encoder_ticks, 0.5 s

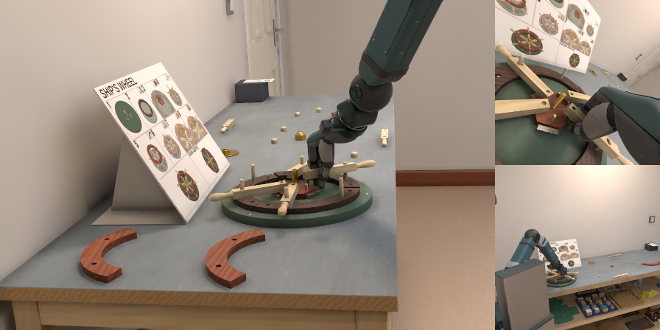R joints 76 39 106 -8 8, 226 -592 36, 10 -9 -99, 13 -99 10, 0, tips 15 43 124, 16 56 125, 7 45 62. Torso joints 597. Base. Camera 748 597 417, -29 -92 -25, -95 32 -7
2914,2497,3249,1957,2134,0,15,43,124,16,56,125,7,45,62,597,0,0,2048

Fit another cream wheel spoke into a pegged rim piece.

2913,2502,3247,1956,2137,0,15,45,123,16,53,124,7,45,63,597,0,0,2048
